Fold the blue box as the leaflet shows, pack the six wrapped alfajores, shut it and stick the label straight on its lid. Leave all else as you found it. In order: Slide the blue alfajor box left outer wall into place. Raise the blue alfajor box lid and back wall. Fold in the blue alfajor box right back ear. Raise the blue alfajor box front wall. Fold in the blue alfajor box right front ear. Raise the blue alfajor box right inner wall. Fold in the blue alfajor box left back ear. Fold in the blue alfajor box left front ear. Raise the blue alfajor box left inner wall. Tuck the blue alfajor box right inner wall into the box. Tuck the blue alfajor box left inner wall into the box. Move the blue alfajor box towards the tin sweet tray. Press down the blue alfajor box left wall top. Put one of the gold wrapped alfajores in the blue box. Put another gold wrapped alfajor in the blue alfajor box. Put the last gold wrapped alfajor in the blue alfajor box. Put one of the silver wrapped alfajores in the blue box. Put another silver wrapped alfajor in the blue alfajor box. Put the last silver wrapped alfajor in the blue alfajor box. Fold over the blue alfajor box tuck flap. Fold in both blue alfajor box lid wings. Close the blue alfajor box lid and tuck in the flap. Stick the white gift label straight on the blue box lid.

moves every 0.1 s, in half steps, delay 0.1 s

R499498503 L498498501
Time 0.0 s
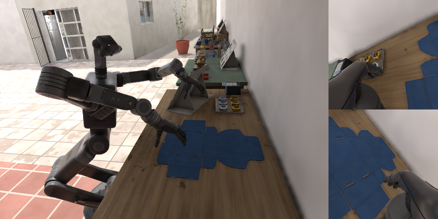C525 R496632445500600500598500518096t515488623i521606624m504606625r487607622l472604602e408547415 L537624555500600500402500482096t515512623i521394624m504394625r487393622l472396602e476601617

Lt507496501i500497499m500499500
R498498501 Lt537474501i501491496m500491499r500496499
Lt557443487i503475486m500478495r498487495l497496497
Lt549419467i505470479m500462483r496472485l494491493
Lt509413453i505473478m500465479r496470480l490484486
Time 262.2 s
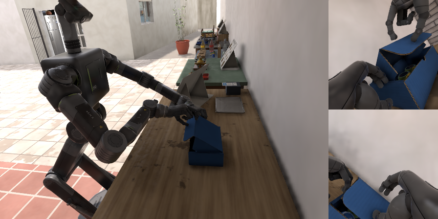C525 R525629485561579503579439504040t515519624i523574626m506574625r490540566l478539560e444608409 L540651510523573436456567560031t515476625i524428626m507431625r490460566l479461560e461603594

R525512493500500500500
R529510493501500506500 Li498512498
R527508493499500508500 Li499513498
R519512494499500506500t499502500 Li499513497
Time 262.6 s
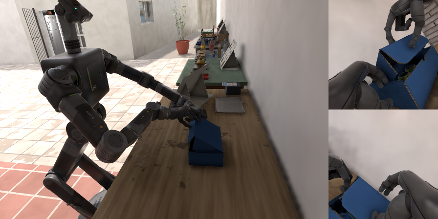C525 R529631484561580503579439503043t516516625i523574626m506574625r490540566l478539560e444609410 L540651510523573436456567560031t515476625i524428626m507431625r490460566l479461560e461603594

R511516496t498503500
R506520497502500498500t498504500 Li498514497
R503522495501500494500
R501524496501500492500t499503500 Li498514497
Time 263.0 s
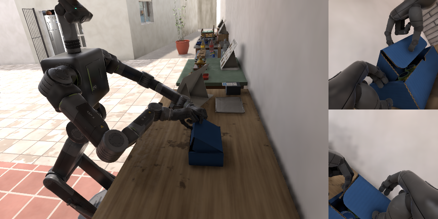C525 R530633484559580503580440503041t515518625i523574626m506574625r490540566l478539560e445609411 L540651510523573436456567560030t515476625i524429626m507431625r490460566l479461560e461603594

R501524496500500490500
R499524496500500490500e490510502 Li498515497
R499524496500500490500
R499520496501500492500
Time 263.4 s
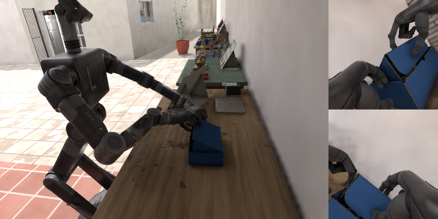C525 R529637484564577503577436503039t515520625i523574626m506574625r490540566l478539560e442612411 L540651510523573436456567560030t515476625i524429626m507431625r490460566l479461560e461603594

R497518496t499499499i500501499m500501500 Li499516496
R488510492499500506500t499496499i500504499m500504500
R479502487499500514500t499497500i500502500m500501500
R477500488499500516500t499495500i500503500m500503500 Li498516496
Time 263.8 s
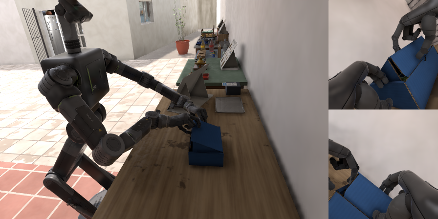C525 R527640483564577502577436503045t515518624i524579625m507578625r490540566l478539560e441613411 L541651510523573436456567560030t515476625i525430626m507431625r490460566l479461560e461603594

R479504494i500502500m500502500
R483518497499500506500t501498500 Li497516496
R487528498i500497500m499498499
R490532500i499495500m499496499
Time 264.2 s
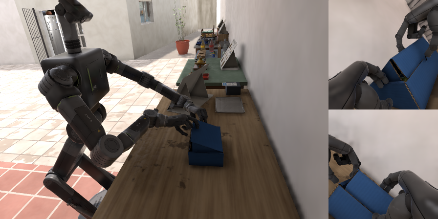C525 R523641482559581502581441504055t515514624i524584625m507583626r490540566l478539560e440612409 L541651510523573436456567560030t515476625i524430625m507431625r490460566l479461560e461603594

R492532499i499494500
R494530499i499493500m500495499 Li498517496
R496528499i500493500m500494499e496504501
R496528499i500493499m500493499
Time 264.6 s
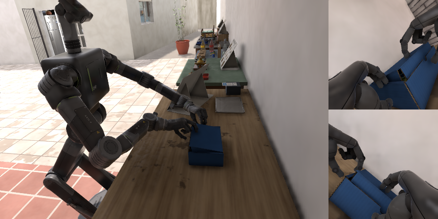C525 R522646482559581502581441504053t515514624i524582625m506583625r490540566l478539560e438614410 L541651510523573436456567560030t515476625i524430625m507431625r490460566l479461560e461603594

R496528499i499493499 Li497517496
R496526499i499493499m500493499
R498522498m500493499
R500516498i500497500 Lm500499500
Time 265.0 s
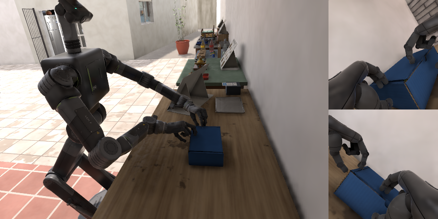C525 R521651482559581502581441504048t515514624i523576625m506578625r490540566l478539560e437615410 L541651510523573436456567560029t515476625i523430626m506431625r490460566l479461560e461603594

R502510498
R502508498i500500501m500497500
Ri500501501m500497500
hold
Ri500501500m500498500 Li499517495
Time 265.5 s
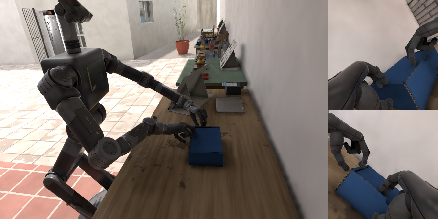C525 R521651482559580502580441504048t515515624i523577626m506578625r490540566l478539560e436616411 L540651510524573436456567560030t515476625i523430626m506431625r490460566l479461560e461603594

Ri500502500 Lm500498501
R502500498 L498514498
R502480498i501502500 L495494495m500499501
R502462498i501502500 L493474493
R502448498i500501500m500500501 L493460493
R496450499m500502500e512482488 L490456502504498501500i499506498m500499500
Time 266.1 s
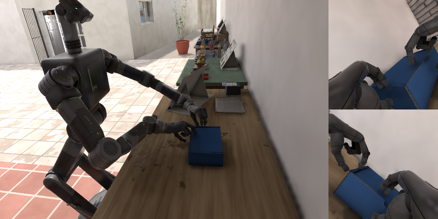C525 R521649482559581502581441504048t515515624i524579625m506577625r490540566l478539560e437615410 L540649509523575437455565561025t515476625i523441623m506431626r490460566l479461560e462601596

R493452497m500503500e514480487 L483460509i501489504
R493454495m500502500 L474466523504494501500t500501500i501485505
R494456491500498502500 L462472539507488503500i501487503
R496456489i500499500m500499500 L453474555509482504500i501493501
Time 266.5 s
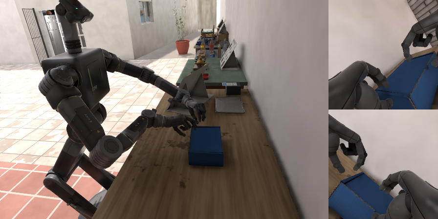C525 R521640482559581502581441504050t515515624i524579625m506579625r490540566l478539560e439612407 L538642511523576440454563562027t515476625i523437625m506430626r490460566l479461560e461595602

R493454485501498504500m500499500 L439478568511478506500
R491456483501498504500t500501500i500499500 L433480577513478506500t500501500i500498500m500499500
R492456479499498506500 L428480586514476508500
R492460479499496506500t500502500i500499500m500499500 L427482591514474510500t500502500i500499500m500499500
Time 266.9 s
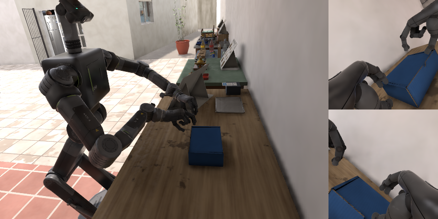C525 R520631479557582503582443504049t515515624i524579626m506579625r490540566l478539560e440608404 L527638524528581449443557559031t515477625i524430626m506430626r490460566l479461560e451587617

R491460475499496506500t500506500i500497500m500497500r500500498l501500498e505468471 L426482595514472510500i500499500
R489460474499496506500t500502500i500499500m500499500r500499500l501500500e504466467 L430482594514474510500i500499500m500499500
R488460470499496508500i500499500e502464465 L432482596514476510500
R488460466500496510500i500499500m500499500r500500501l500500501 L436482595512476512500i500499500
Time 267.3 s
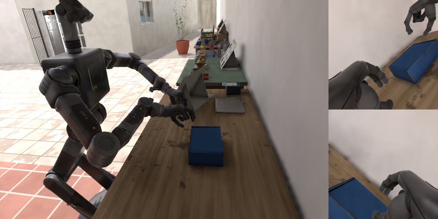C525 R518624475553585504584447507043t515519624i524577626m506577625r490540565l479539559e441603398 L514634543531587462430548553034t514478625i524429626m506429626r490460566l479461560e436575630

R487460464500494510500m500499500 L442482592510478512500
R487460460500494510500t500501500 L447480591510478510500
R487462460498494513500t500506499i500497499m500498499r500500498l500500499 L451478590510480508500
R488462455498494513500t500501500i500499500m500499500r500501500l501500500 L454476592510480510500t501501500m500499500
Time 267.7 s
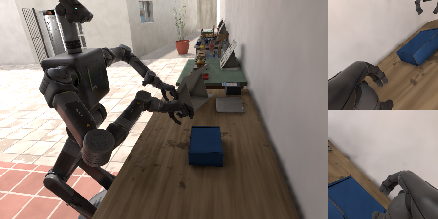C525 R516616469547588505587453510043t515518624i524576626m506576625r490540566l479539560e439596391 L502631562530592474419539544035t514478625i524428626m506428626r490460566l479461560e421561636

R487464452499494514500t500504500i500497500m500498500r500500499l500500499 L456476595508480511500
R485462450499492514500t500499501i500499501m500499501r500500501l500500501 L459476597508482511500t500501500
R484464448499492514500t500501500i500499500m500499500 L461478599508482511500
R484464446497492515500t500505499i500497499m500497499r500500498l500500499e472442458 L462478603508482511500i500499500
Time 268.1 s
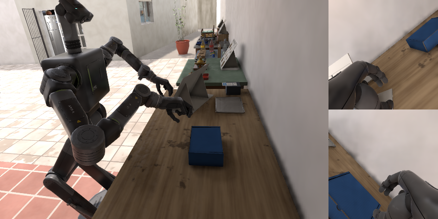C525 R513610460539592506591461515037t515521624i524573626m506574625r490540565l479539559e436587383 L494627581527595483412532534036t515479625i524428626m506427626r490460566l479461560e407547637

R483466442497492517500t500501500i500498500m500499500r500500501l501500500 L464476606508480511500
R483466442497490517500t500503500i500497500m500498500r500500499l500500499 L466476606506482511500
R483468440497490517500t500499501i500500501r500500501l500500501 L467476608506482511500
R483468438495490519500t500499500i500499500m500499500 L470476611506482511500
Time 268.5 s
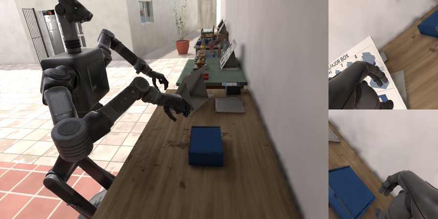C525 R509603450528596506593471521033t515523624i524571625m506572625r490540566l479539559e430577375 L486623602522597490406524524037t515479625i524427626m506427626r490460566l479461560e396533634

R482472436495490519500t500504499i500497499m500498499r500500499l500500499 L471476611506482511500
R482472434495490519500t500502500i500497500m500499500r500500501l501500500 L474476613506484511500
R482472432495490519500t500503500i500497500m500496500r500500501 L476474614506484509500
R483478442495492517500r500500501l500500501 L481478595503486508500
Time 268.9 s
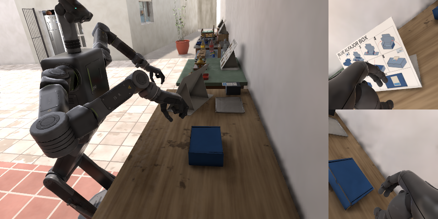C525 R505597438517599504594483528028t515526624i524568625m506570625r490540565l479539559e423569370 L480618624516599496402516514037t515479625i524427626m506427626r490460566l479461560e392523629

R490488465m500500501 L488486555503492506500
Rt500505499i500497499m500499499r500500498l500500498 L497496517
Rt500499500i500499500m500500501r499500500l501500500
R504500499t500503500i500498500m500497500r500500499l500500499
